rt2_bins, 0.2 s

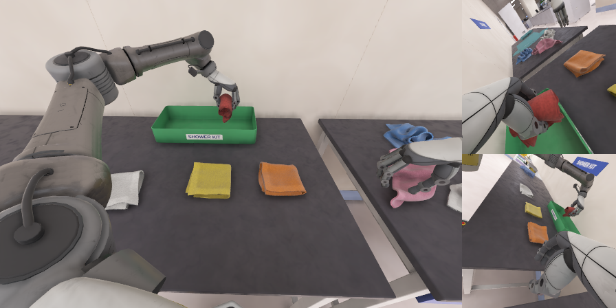R 568 -200 147, 1 0 -100, 3 100 0, 40, tips 14 23 134, 25 79 135, 6 79 135, -11 80 131. L 702 373 156, -1 0 -100, -44 90 0, 19, tips 15 -31 134, 25 -67 136, 6 -66 135, -12 -61 131. Base. Head 29 41. Camera 129 41 492, 66 36 -66, 48 -88 0

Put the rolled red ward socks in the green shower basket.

0 128 128 128 128 128 128 157 128 128 128 128 128 128 128 128 128 128 128 128 148 135 119 128 128 128 216 128 128 128 128 128 128 128 128 128 128 128 128 128 128 128 128 128
